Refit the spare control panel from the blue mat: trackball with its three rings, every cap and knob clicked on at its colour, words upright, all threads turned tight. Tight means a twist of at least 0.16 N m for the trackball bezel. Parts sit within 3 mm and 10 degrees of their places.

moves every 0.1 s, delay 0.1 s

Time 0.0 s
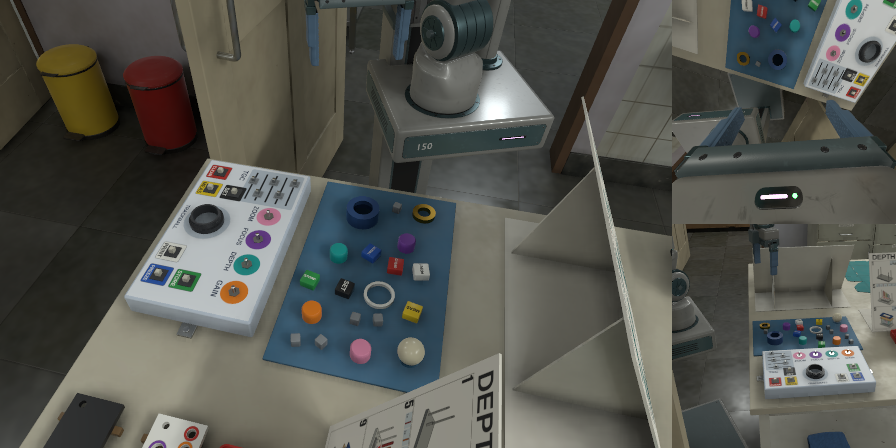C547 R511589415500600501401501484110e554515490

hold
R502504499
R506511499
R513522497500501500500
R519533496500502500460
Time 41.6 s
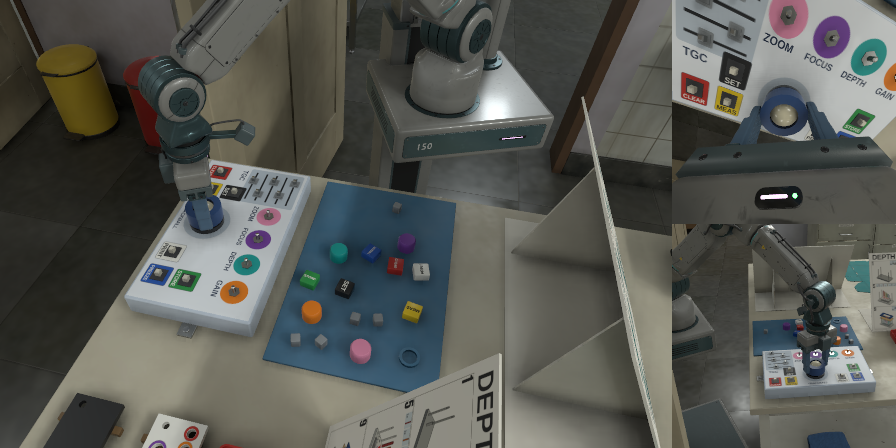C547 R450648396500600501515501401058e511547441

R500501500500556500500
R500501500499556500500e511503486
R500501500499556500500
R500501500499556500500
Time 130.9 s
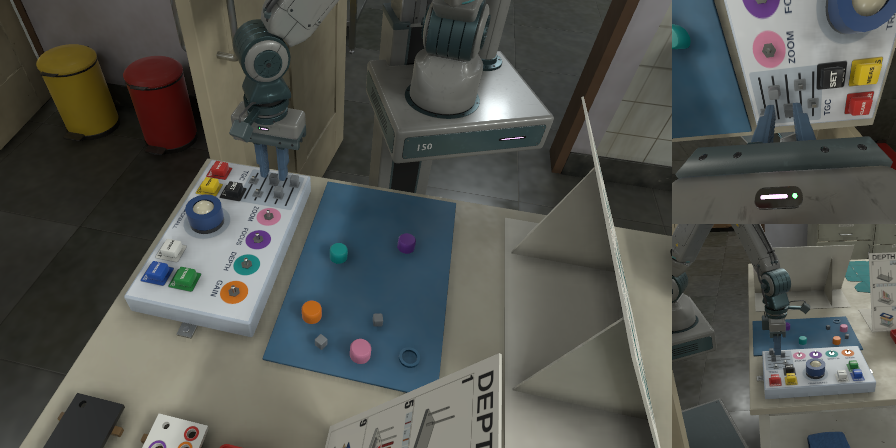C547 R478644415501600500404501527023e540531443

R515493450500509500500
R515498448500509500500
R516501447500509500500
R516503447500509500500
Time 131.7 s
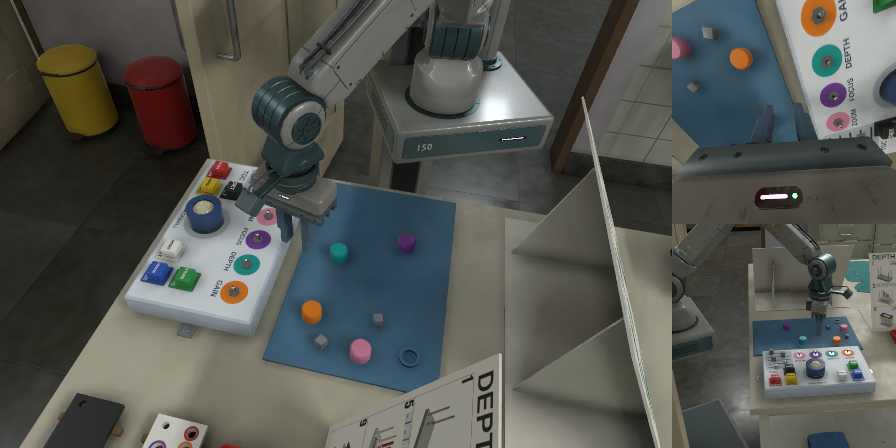C547 R490644374500600501413500550026e549542424

R515509449500509500500
R516511449500509500500
R514513453499509500500
R511513462499508500500
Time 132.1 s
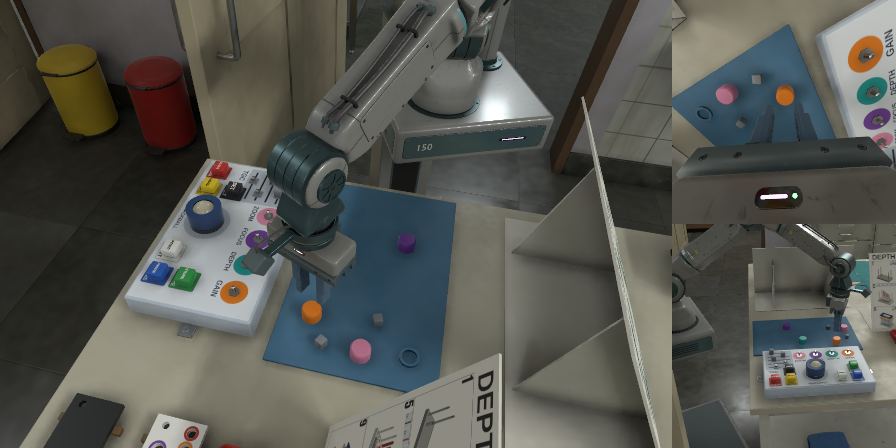C547 R496647353501600501421500561026e550554413

R508511473499506500500
R505509484
R502506492500501500500
hold
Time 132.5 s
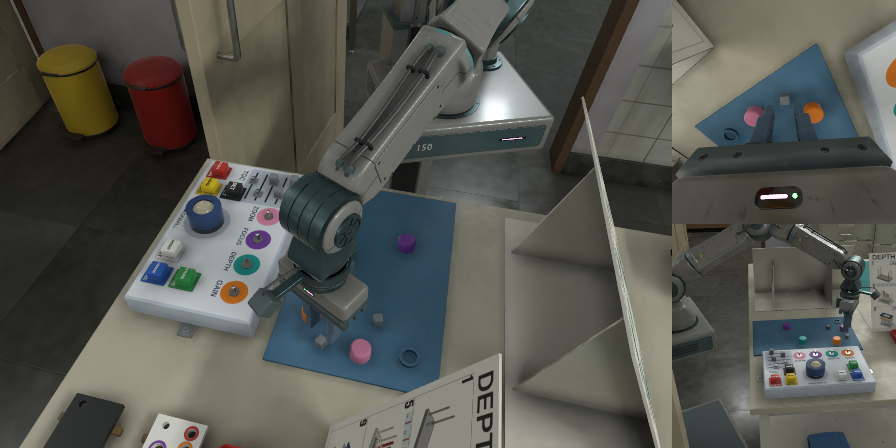C547 R499652343501600501425500567026e550563407

hold
hold
hold
R498507501500501500500
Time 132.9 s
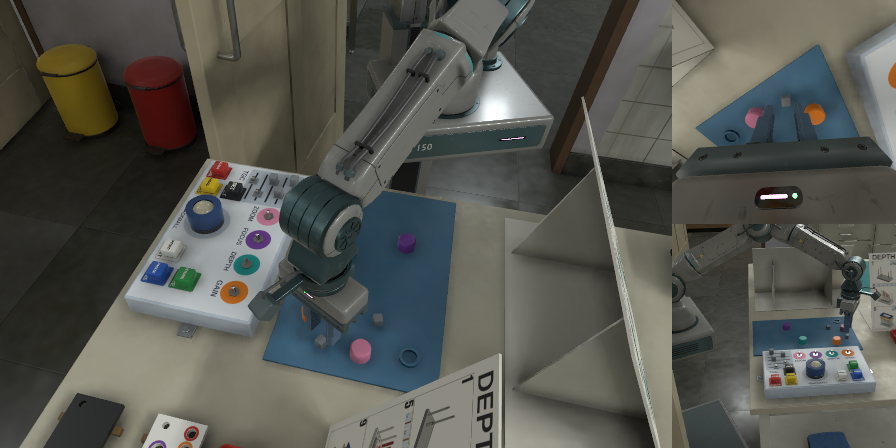C547 R499652342501600501426500567026e550564407

R496514501
R497518501500501501500
R499516500
R500510500
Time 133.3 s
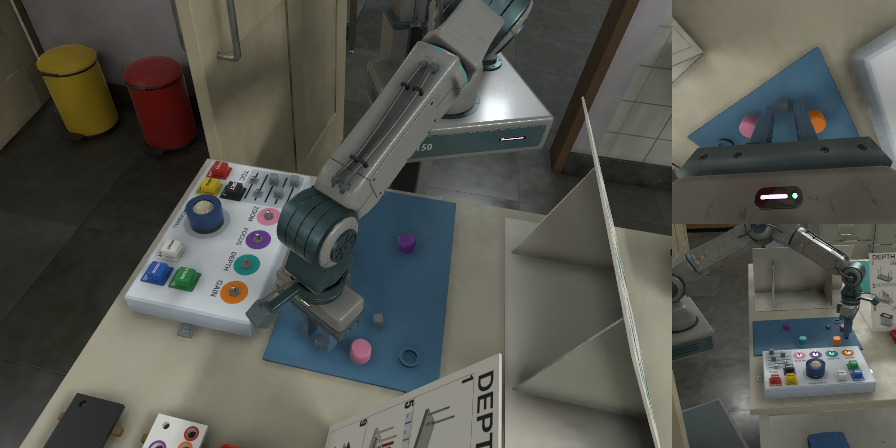C547 R498658343500600501426499568026e549566406

R499506500
R500503500
hold
hold
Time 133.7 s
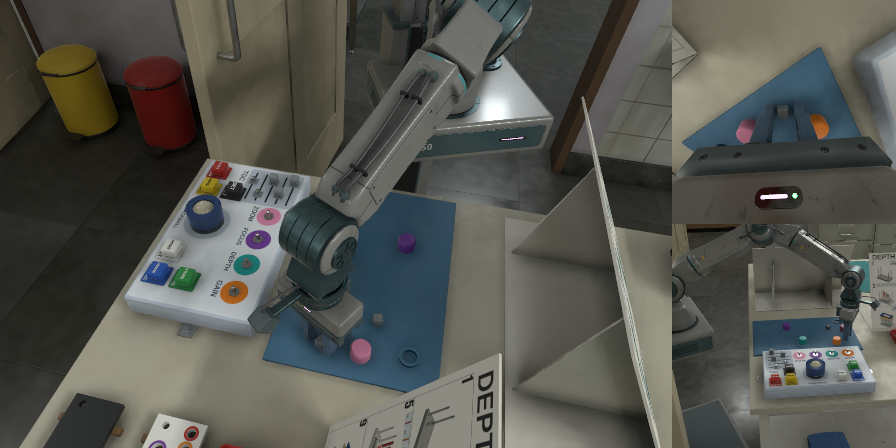C547 R498660343500600501426499568026e549568405

R500500500500500500474
hold
hold
hold
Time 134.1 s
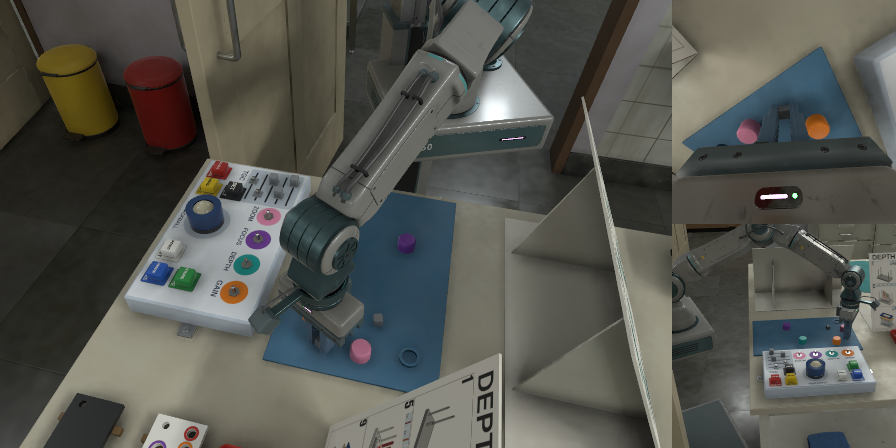C547 R498660342500600501426499568013e549568405

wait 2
R499492502
R498484506
R493475517500497500500e502480511
R488471529500494499500e501472517
R482472541500492499500
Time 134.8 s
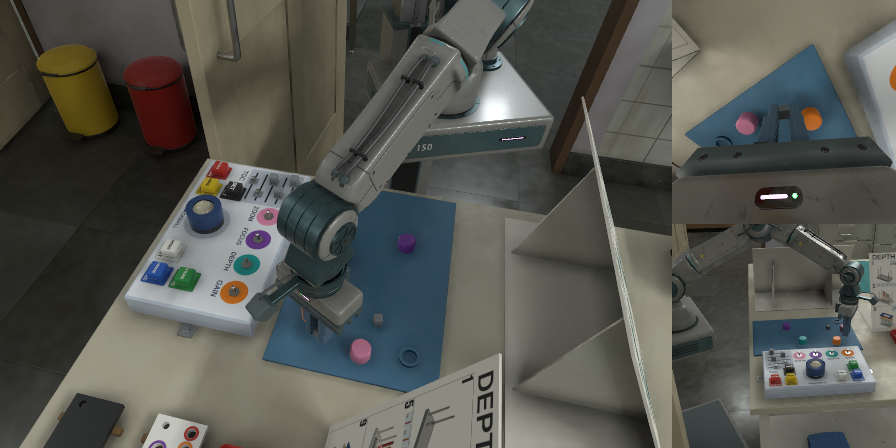C547 R497655345500600501425499567013e550563407

R479478548500491500500
R477484552501490500500
R478488553501489500500
R477491554501489500500
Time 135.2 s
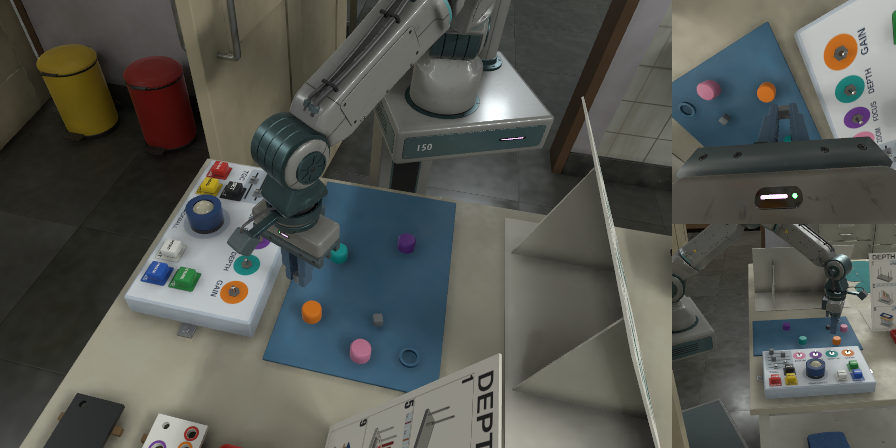C547 R489645364500600500418500557013e548550418

R477494555501489500500
R477497555500489500500
R477499555500489500500e488484523
R477501554500489500500
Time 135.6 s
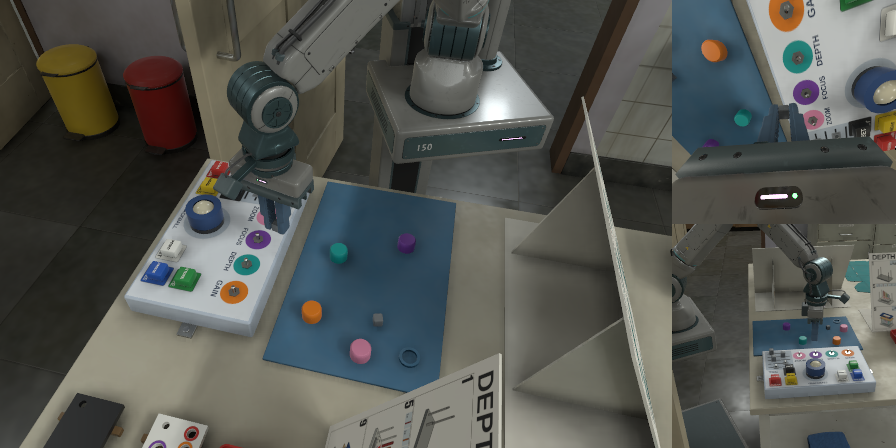C547 R480643386501600501410500543013e543540429

R477503552501490501500
R480506545501491501500
R485507535501493500500
R492508521500495500500
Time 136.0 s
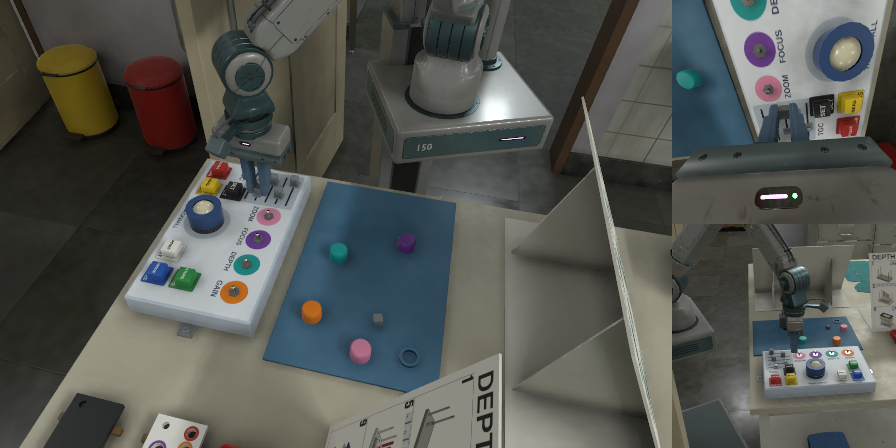C547 R471644407500600501404500529013e537535437

R496507511500497500500
hold
hold
hold
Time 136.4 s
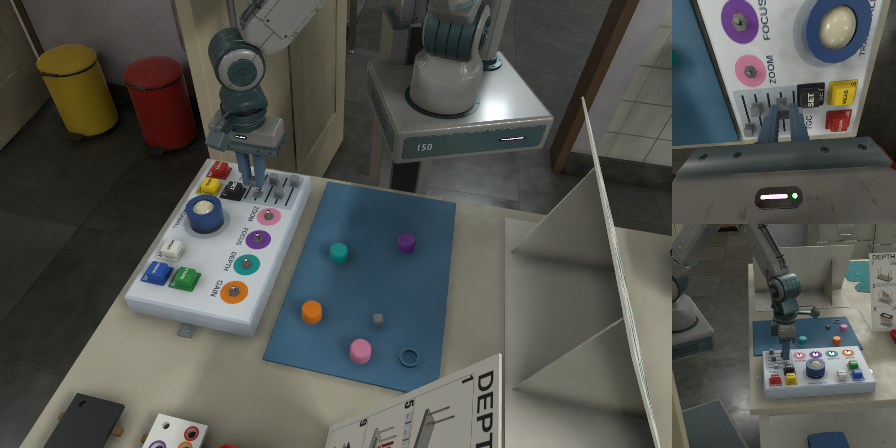C547 R469646413500600501403500524013e534535439

R499500500
R500500500
R502501499
R503502499
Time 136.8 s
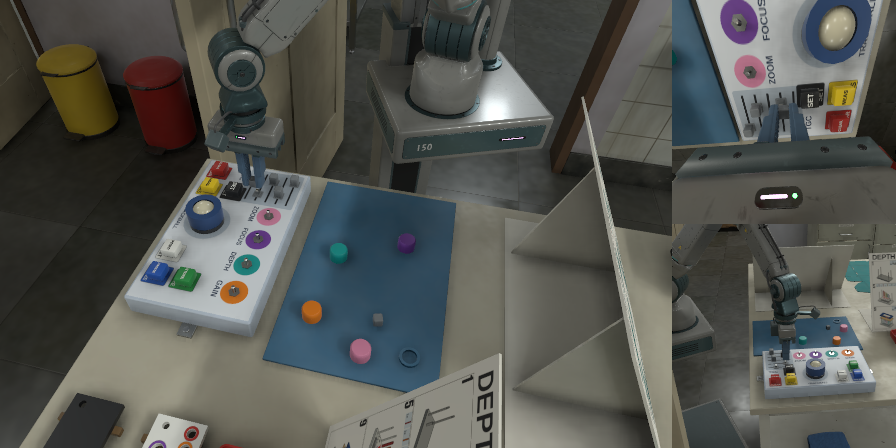C547 R469646413500600501403500524013e534535439

R502503499
R501504500
R501506500
R500508500
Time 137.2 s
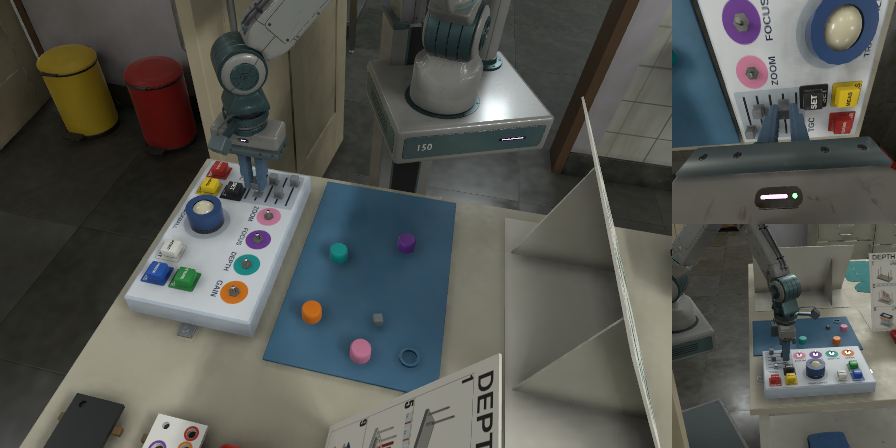C547 R470648413500600501403500524013e534536438

R500509500
R500508501
R500507500
R500507500
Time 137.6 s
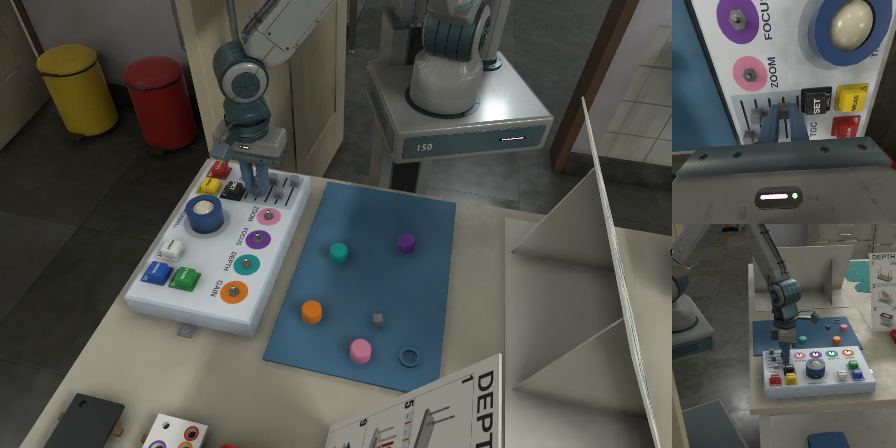C547 R470651413500600501403500524013e533537437

hold
R500507500
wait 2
R500503500
R500500500
R500499500
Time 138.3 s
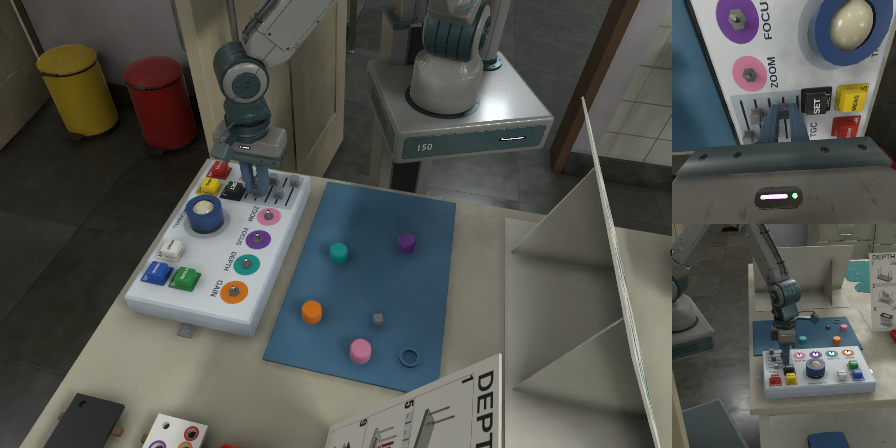C547 R470651413500600501403500524013e533537437

hold
hold
R500499500500500500510
hold
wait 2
